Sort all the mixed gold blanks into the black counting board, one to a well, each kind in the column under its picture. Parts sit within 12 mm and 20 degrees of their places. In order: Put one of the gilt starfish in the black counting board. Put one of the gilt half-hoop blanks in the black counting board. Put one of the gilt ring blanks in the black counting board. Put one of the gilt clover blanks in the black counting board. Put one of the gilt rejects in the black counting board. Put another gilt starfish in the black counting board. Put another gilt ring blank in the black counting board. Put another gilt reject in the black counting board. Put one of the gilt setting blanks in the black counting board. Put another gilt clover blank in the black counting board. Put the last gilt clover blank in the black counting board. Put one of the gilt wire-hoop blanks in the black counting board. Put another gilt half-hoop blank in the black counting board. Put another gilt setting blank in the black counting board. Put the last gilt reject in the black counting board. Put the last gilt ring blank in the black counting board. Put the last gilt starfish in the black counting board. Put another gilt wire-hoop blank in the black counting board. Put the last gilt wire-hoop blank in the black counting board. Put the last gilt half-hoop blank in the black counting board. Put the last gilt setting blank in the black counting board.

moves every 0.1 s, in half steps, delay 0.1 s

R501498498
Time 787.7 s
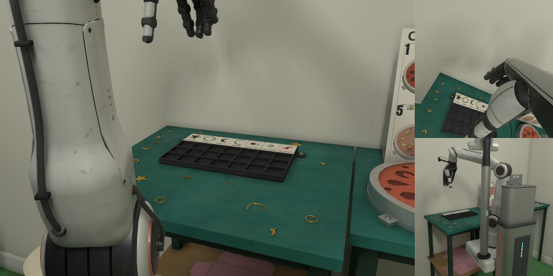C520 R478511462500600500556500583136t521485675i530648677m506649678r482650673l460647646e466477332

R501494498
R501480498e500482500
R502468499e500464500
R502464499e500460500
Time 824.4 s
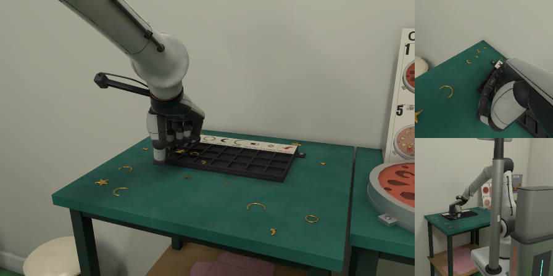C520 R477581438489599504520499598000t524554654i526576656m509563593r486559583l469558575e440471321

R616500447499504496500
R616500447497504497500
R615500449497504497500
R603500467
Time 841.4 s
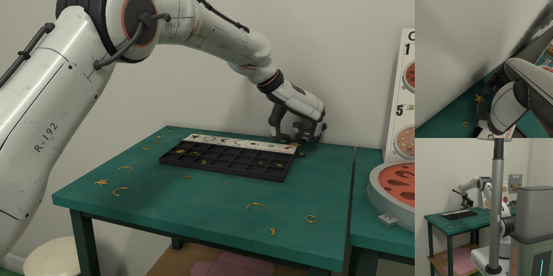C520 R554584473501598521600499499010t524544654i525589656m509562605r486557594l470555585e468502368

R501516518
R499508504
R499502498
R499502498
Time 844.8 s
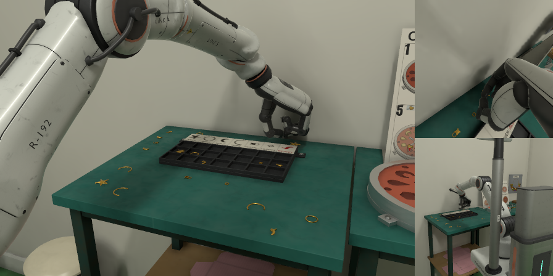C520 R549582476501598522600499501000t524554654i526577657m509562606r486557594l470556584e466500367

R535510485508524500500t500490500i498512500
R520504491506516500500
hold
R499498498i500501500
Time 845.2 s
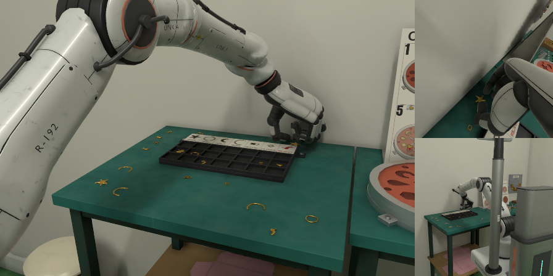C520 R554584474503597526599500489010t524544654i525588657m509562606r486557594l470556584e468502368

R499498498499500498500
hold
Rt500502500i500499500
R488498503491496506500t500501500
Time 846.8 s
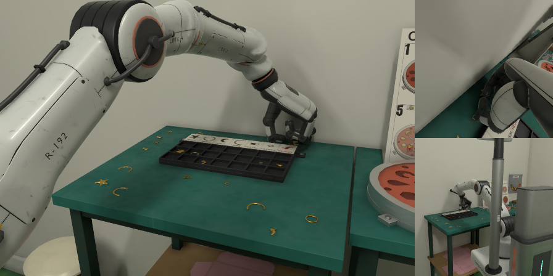C520 R549586475495599514600506495000t525553652i527579654m509561601r486557590l470556581e469508373

Ri498507503m500500503
Ri499505503m500501502r500500501l500500501
R505502495
R510504491i499504502m500500501
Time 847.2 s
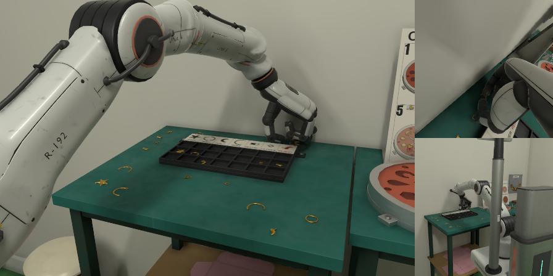C520 R550586475495599514600506495001t525550654i526583656m509562605r486557594l470555584e469508373

R517504487i499504502
R525504483
R534504479
R540504477
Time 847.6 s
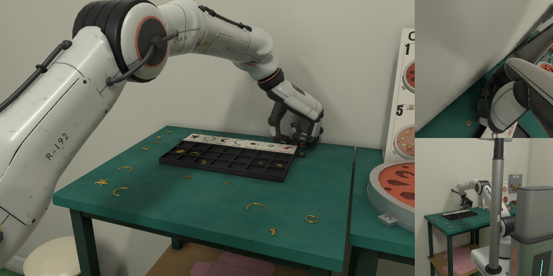C520 R554586473495599515600506495001t525550654i526584656m509562605r486557594l469555584e470508372

R543504476i499504503
R542504479
R542506479
R542506479
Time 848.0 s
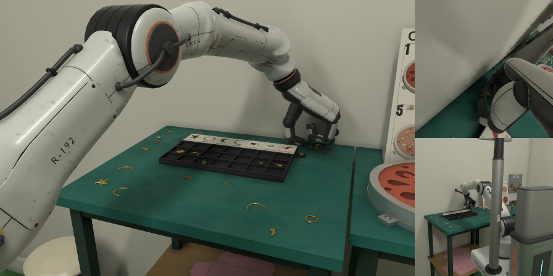C520 R564586468495599515600506495001t525550654i526584656m509562605r486557594l469555584e475511370

R542504479
R542504477
R534504471
R523506461
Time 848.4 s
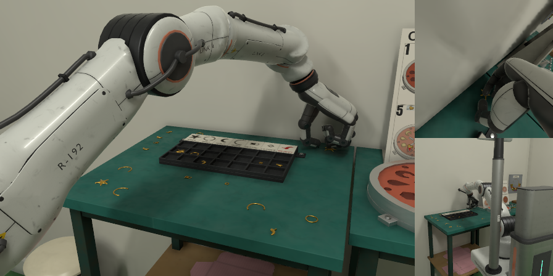C520 R572585464495599514600506495001t525550654i526584657m509562605r486557594l469555584e479512369

R505504455
R490504455
R490504470
Ri499502502
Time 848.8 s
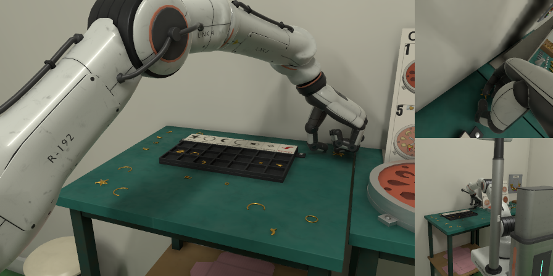C520 R572585456495599515600505495002t525550654i525585657m509562605r486557594l469555584e477504363

hold
R497506497i499501501
hold
Ri499501501
hold
R499498498500500500500t500497500i499503501
R499490498t500495500i498507500
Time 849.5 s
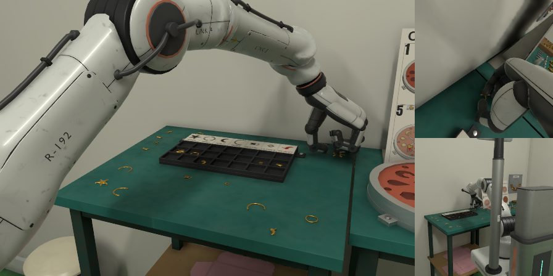C520 R572585456495599515600505495002t525550654i525585657m509562605r486557594l469555584e477504363

R499484498499498502500t500495500i498508500
R507486494496490499500i499503499
R514496492492480494500i500499499
R518504491493476489500
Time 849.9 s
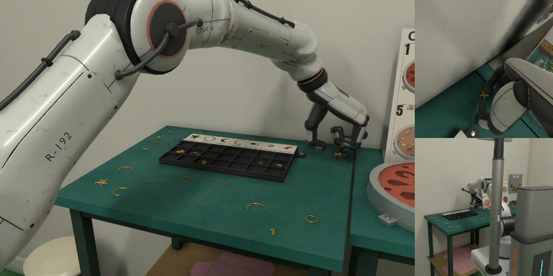C520 R573583455495599512600505500011t525544654i524592657m509562605r486557594l469555584e478504363

R518504491493476489500i500498499
R513502493496486493500
R505498497499496498500
Ri500499500
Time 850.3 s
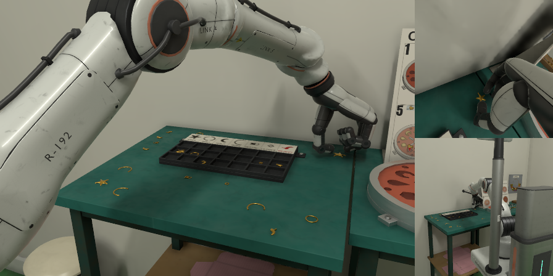C520 R576584454500600507599499514010t524544654i525590656m509561605r486557594l469555584e478503362

hold
hold
R502504506500502500500
R504510515500504500500
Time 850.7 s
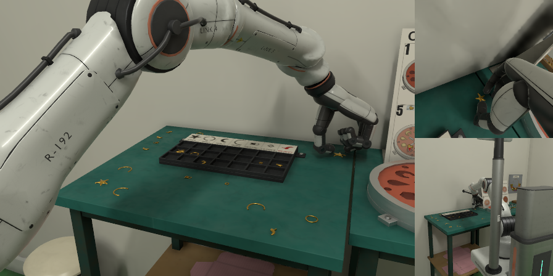C520 R577585454500600507599499513010t524544654i525590657m509561605r486557594l469555584e479504362

R502514514
R499510504
R499506498
hold
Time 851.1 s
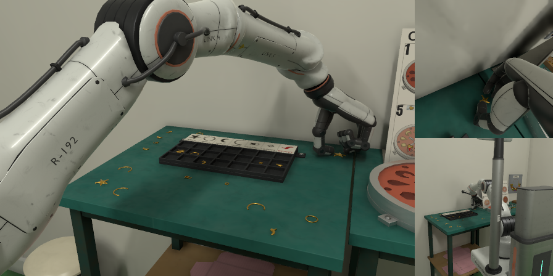C520 R577587456500600507599499512009t525544654i525589656m509561605r486557594l469555584e479507364

Ri500500501
hold
Rt500501501i500499501
R498504499t500504501i500496501
hold
Rt500504500i501495500
Rt500503500i501495500
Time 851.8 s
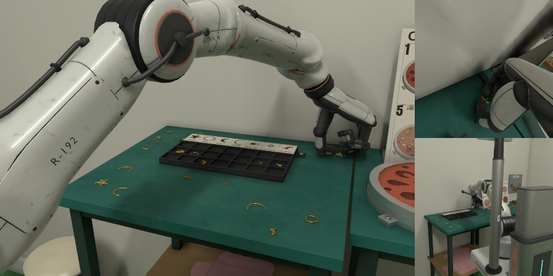C520 R577586456500600507599499512004t525548655i525586656m509561605r486557594l469555584e480507364

R497504497
Rt500502500i500496500
Rt500499500i500501500
Rt500500499i500499499m500500499r500501499l501500499
Rt500501499i500498499m500500496r500500496l501501496
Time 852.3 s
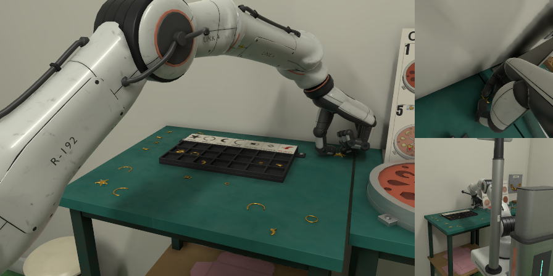C520 R577587456500600507599499512000t525550654i526582656m509561605r486557594l470555584e479507364

Rm500500495
Rm500500495r500500496l501500496
Rt500502500m500500495r500500496l500501497
Rm500500496r500500496l500501497
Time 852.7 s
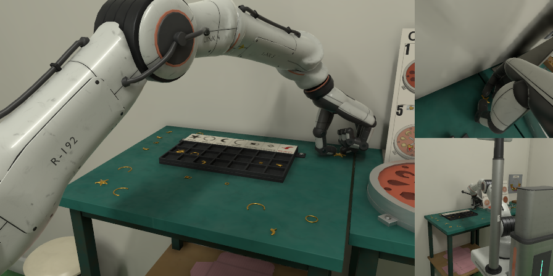C520 R577587456500600507599499512001t525550654i526581656m509562599r486557589l470556580e479507364

Rm500500496r500501497l500501497
R499498498
R499492498m500501498r499502498
R498486499m500501500
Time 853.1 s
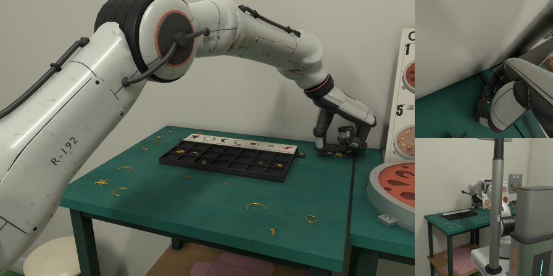C520 R577587456500600507599500512000t525550654i526581656m509562595r486558585l470557577e479507364

R482474503500496500500r499501500
R461468508500492500500m500500502l500500501
R434476515499488498500r500500501
R413490523500488500500
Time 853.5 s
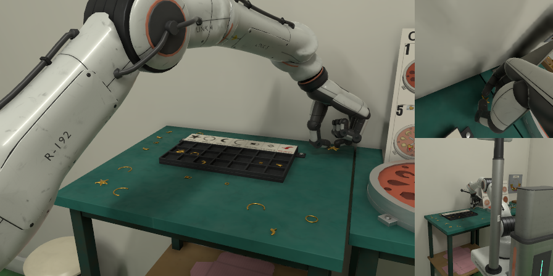C520 R572582458500600507599499516001t524550654i526581656m509562596r486559585l469558577e477504363

R397498527500488500500
R386498530500484500500
R382498531501482502500
R382498531499480502500
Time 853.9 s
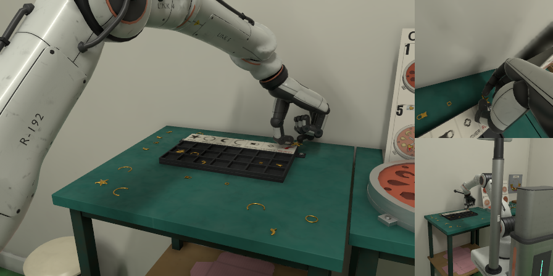C520 R546581465500600507596498528001t524550654i526581656m509562596r486559585l469557577e464493360

R384500530499480502500
R384498530501480502500
R381498529501480502500
R382498531501480502500
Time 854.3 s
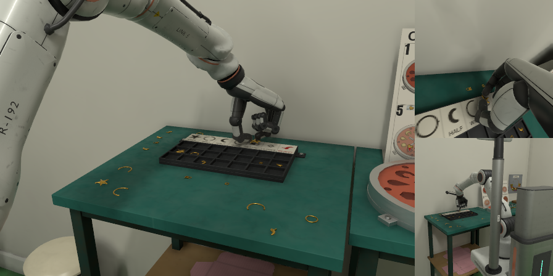C520 R520581472499600507591498542001t524550654i526581656m509562596r486559585l469557577e454487358

R382500531499480502500
R385498528499480502500
R395498519501480504500
R408498505501482504500
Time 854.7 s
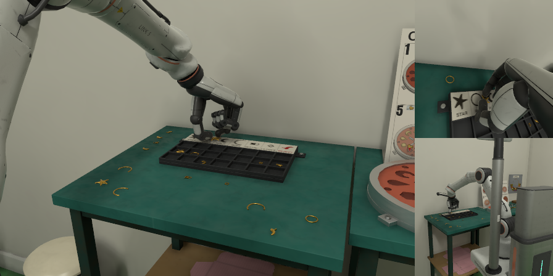C520 R498581478498600506584498554001t524550654i526581656m509562596r486559585l469557577e448486358

R432498487501486502500
R452498473501488502500
R471498468501488502500
R482498470501488502500
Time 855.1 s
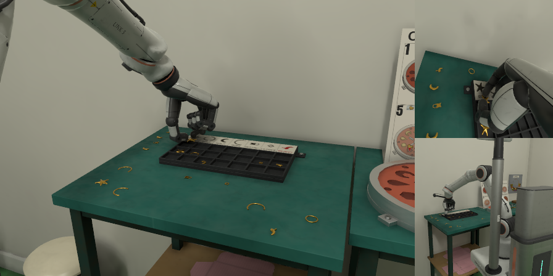C520 R483582474497600506577498563001t524550654i526581656m509562596r486559585l469557577e442481351

R491502480
R500506492499498502500
R501506498
hold
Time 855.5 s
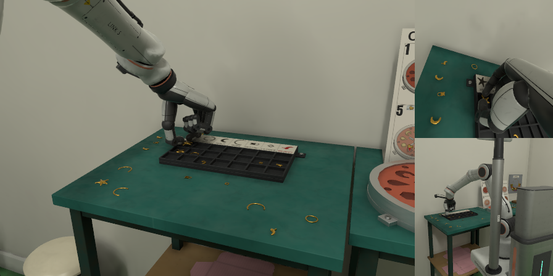C520 R482583472496600506575499566001t524550654i526581656m509562596r486559585l469557577e442480349

hold
hold
R503498497t500501500i500499500
R503496497t500501500i500499500
R503496497t500499500i500501500
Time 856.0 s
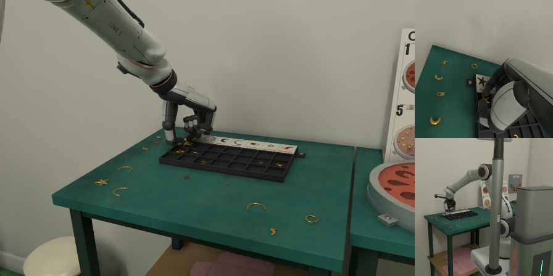C520 R482583472496600505575499566001t524550655i526581656m509562596r486559585l469557577e442480349

Rt500498500i500502500
R501496498t500497500i500503500
Rt500493500i499508500m500500503r500500503l500500502
R499496498t500495500r500499506l501498504
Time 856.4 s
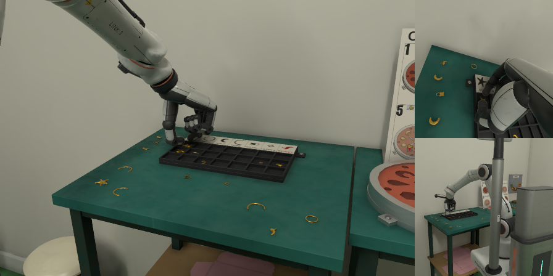C520 R483582472496600505575499566004t524547655i526584656m509562596r486559586l469557577e442480349

Rm500500503r500499506l501498505
Rt500499500m499500506r500499504l501498504
Rr500500503l500500503
R501496496t500501500m500500503r500500502
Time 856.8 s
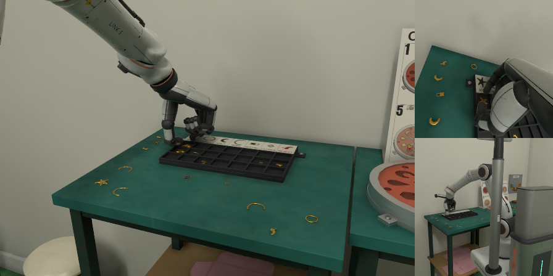C520 R482582472496600505575499566012t524543655i525590656m509562603r486557593l470555583e442480349

R501490496m500500502
R502484501500502500500i500499500
R509488529500518500500
R517496556500536500500
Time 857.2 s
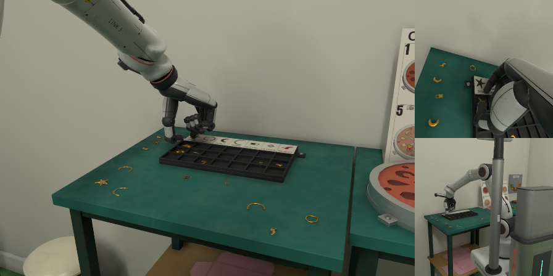C520 R484580475496600506579499562011t524544655i525590656m509562605r486557594l469556584e442481351

R518502570500546500500
R518504570500548500500
R520506569499548498500
R517504558501544498500
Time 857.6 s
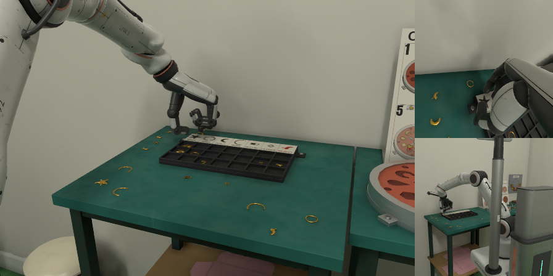C520 R488581490498600506595500530011t524544655i525590656m509562605r486557594l469556584e443495371

R512500546501540498500
R508506531501528498500
R504518514499512498500
R502516499
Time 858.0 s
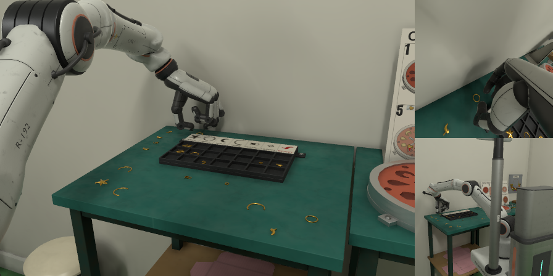C520 R490583497500600507600499510011t524544655i525590656m509562605r486557594l469556584e443509382

R499506498
hold
hold
hold
R504504507
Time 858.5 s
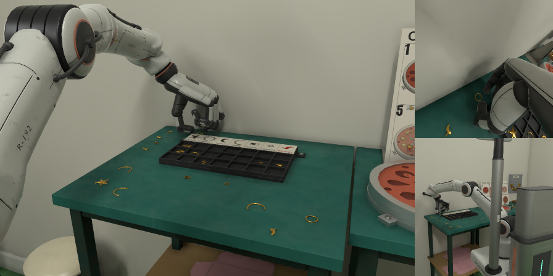C520 R490584497500600507599499510011t524544655i525590656m509562605r486557594l469556584e443509382

R506510515
R505514513
R503510503
hold
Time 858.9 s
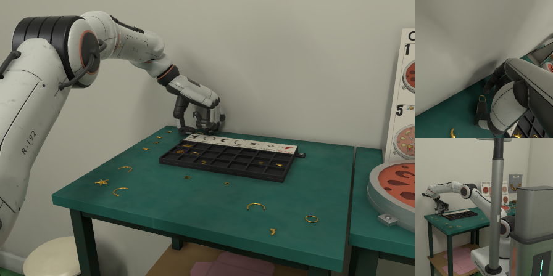C520 R491586500500600506599499510010t524544655i525590656m509562605r486557594l469556584e444513385

hold
Rt500504500i500496500
hold
Ri500496500
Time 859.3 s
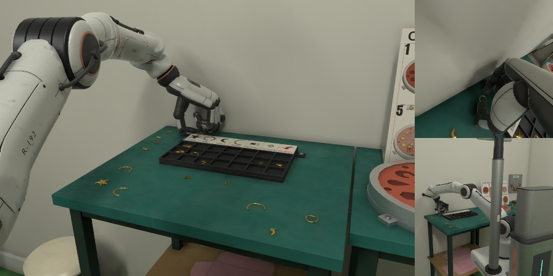C520 R491587500501600507599499510006t524547654i525587656m509562605r486557594l469556584e444513385

Rt500503500i500496500
hold
Rt500502500i500496500
Rt500503501i500496501
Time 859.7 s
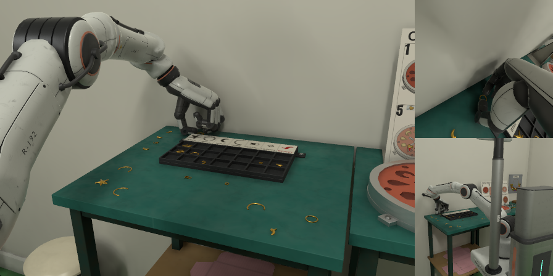C520 R491587500501600507599499510002t524549654i525585656m509562605r486557594l469556584e444513385

Rt500498500i500501500
Rt500500499i500499499m500500499r500500498l501500499
R499502496m500500497r500500497l501500497
Rt500501500i500498500m500500496r500500496l501501497
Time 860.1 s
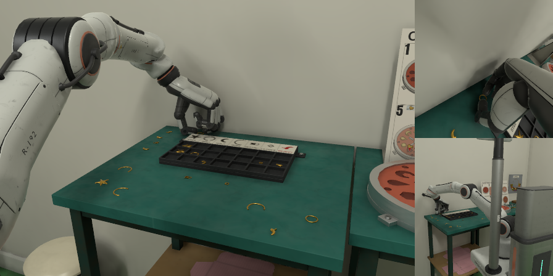C520 R491587500501600507599499510002t524549654i525584656m509562604r486557592l470556583e444513385

Rm500500496r500501496l500501497
hold
hold
R499492498
